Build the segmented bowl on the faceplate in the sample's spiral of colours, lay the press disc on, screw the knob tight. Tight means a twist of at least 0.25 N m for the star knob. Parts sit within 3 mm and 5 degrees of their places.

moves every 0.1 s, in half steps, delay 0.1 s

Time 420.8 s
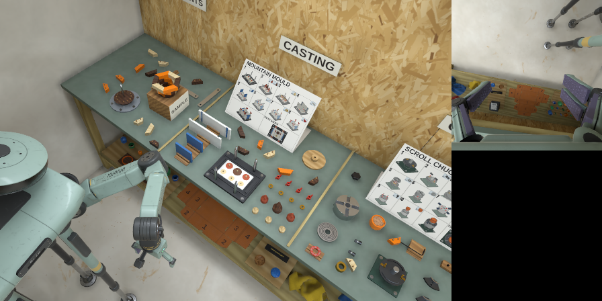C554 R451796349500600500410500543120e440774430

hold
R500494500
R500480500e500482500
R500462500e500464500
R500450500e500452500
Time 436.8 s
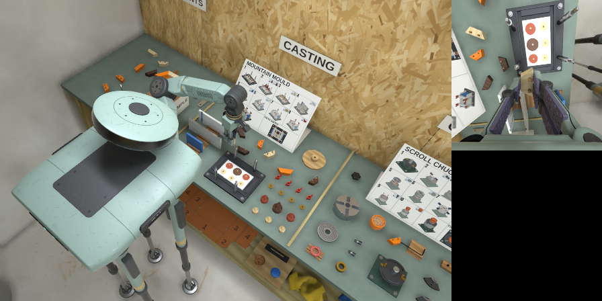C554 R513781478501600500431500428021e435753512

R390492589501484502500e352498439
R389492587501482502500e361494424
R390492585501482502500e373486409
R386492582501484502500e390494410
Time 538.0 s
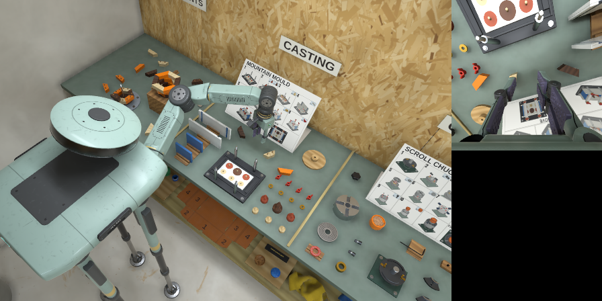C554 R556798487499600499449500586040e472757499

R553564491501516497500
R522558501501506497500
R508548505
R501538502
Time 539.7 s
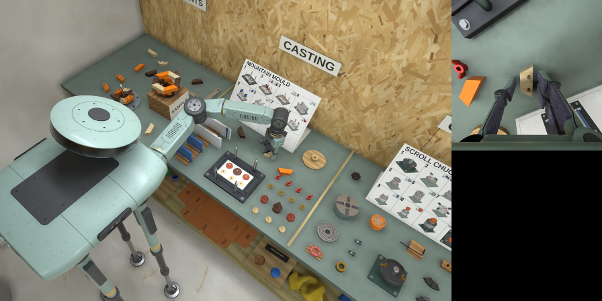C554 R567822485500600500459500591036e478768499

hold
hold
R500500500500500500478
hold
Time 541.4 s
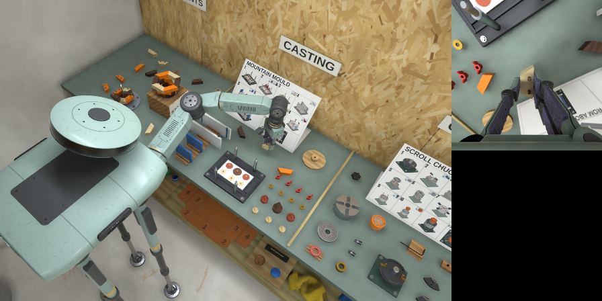C554 R560800486501600500461500592023e472758499

R452470506499506503500
R472500503
R489514502
R498512501500500500500
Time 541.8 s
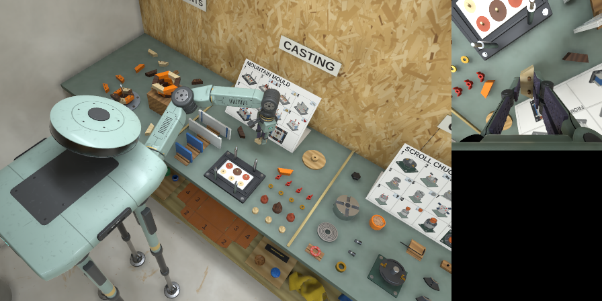C554 R554798487500600500464500593023e467756501

hold
hold
hold
R500502500
B500503500
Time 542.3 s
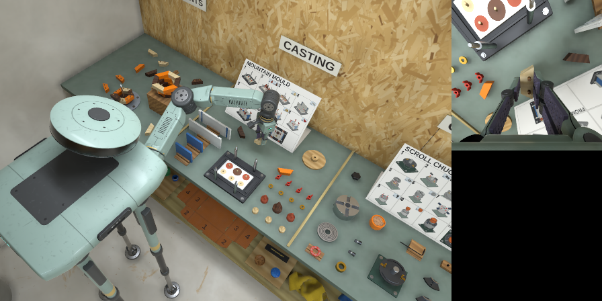C554 R553798487500600500464500593023e466756502

B501508500
B502514500
B504519500
B505525500
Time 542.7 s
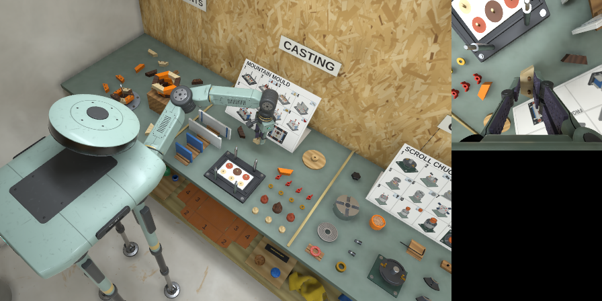C554 R550799491500600500464500593023e463756505

B505529500
B505533500
B506537500
B507540500
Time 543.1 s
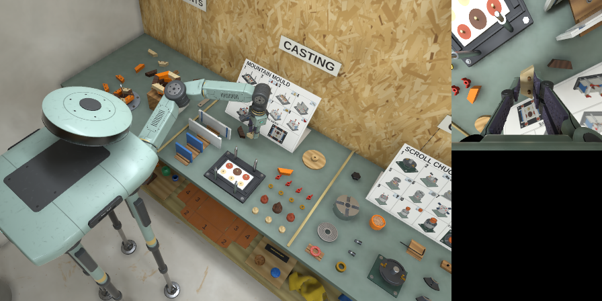C554 R541799500500600500464500593023e454756515

B508542500
B508543500
B508546500
B507546500
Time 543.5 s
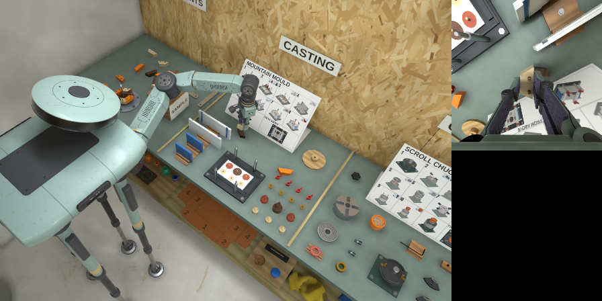C554 R531799512500600500464500593023e442756529

B507544500
B507542500
B507540500
B507537500
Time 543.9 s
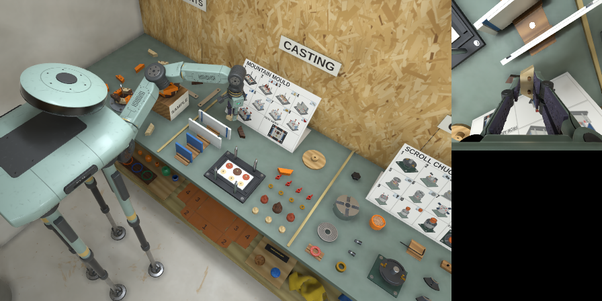C554 R517799527500600500464500593023e430756542

B506535500
B505531500
B504526500
B504521500
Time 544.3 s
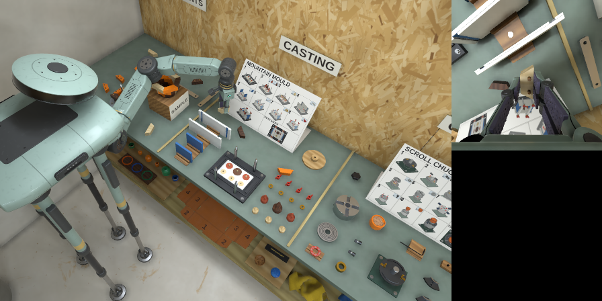C554 R509799536500600500464500593023e421756552

B503515500
B502510500
hold
hold
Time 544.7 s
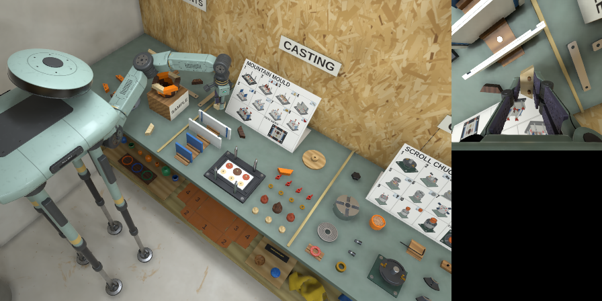C554 R505799541500600500464500593023e417756555

hold
R500486500
R496466500500498500500
R480440503500486500500
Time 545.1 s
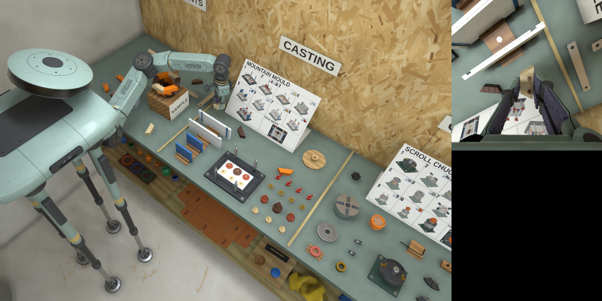C554 R505797540500600500464500593023e418755555

R459424506500470500500
R433426509500450500500
R413438512500436500500
R402456513498428501500
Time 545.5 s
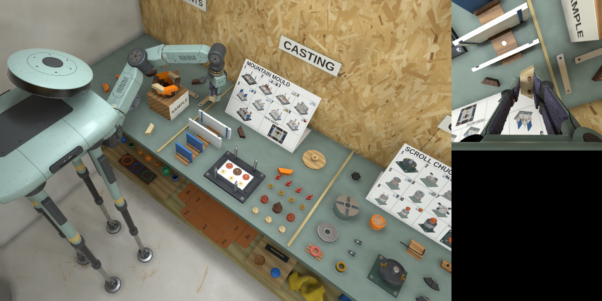C554 R492781542501600500436500577023e406746555

R400466513498426501500e410484514
R401476512499428503500e411492513
R401482514499426503500
R402486513498426501500e407492501
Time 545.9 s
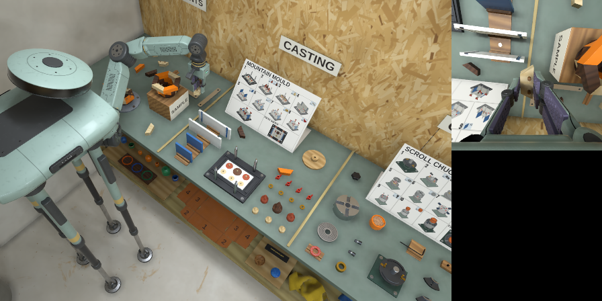C554 R475776544501600500409500542023e387742557

R400488513498424501500e404504501
R400490513498428501500e406500492
R401492514499428503500
R400492513499426503500
